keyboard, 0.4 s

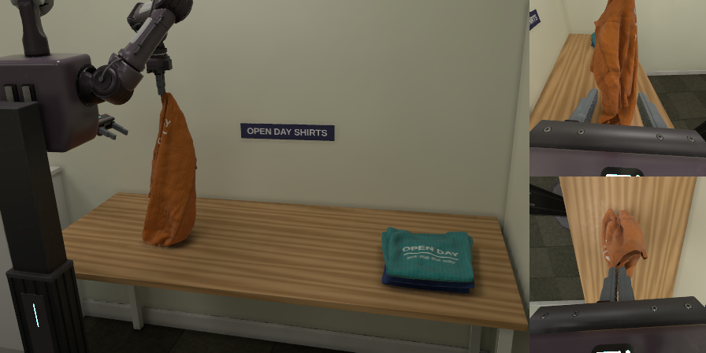R -389 342 1933, 0 100 0, 23 0 97, 3. L -597 521 2043, 84 37 -41, -44 0 -90, 60. Base. Camera 938, -2 33 94, 100 5 0

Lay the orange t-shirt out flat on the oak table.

R> d1 r5 s14 q9 L> d37 f16 w4 k1 e7 l2
